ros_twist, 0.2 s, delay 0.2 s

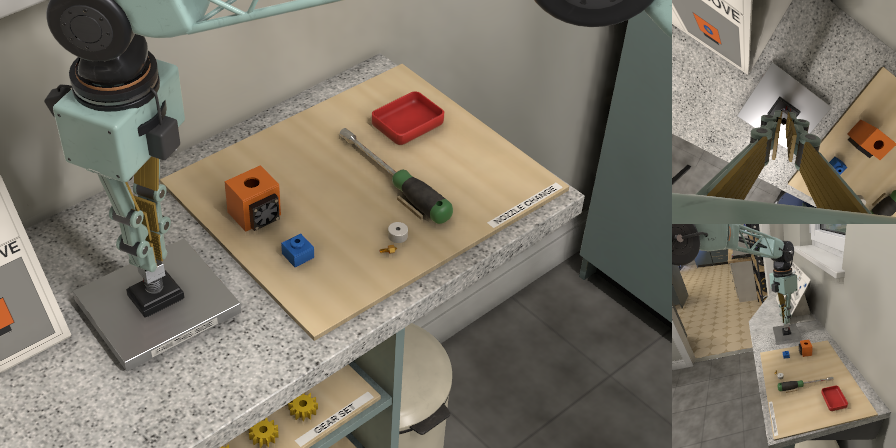R 726 -794 107, 0 1 -100, -91 -42 0, 9. Base. Camera 1123 78 1053, -44 -56 -70, -78 62 -1

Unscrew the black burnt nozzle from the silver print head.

twist: {linear: {x: 0.000, y: 0.000, z: 0.000}, angular: {x: 0.00, y: 0.00, z: 0.00}}
gripper: {position: 0.024}
cmd_vel: {linear: {x: 0.000, y: 0.000}, angular: {z: 0.00}}
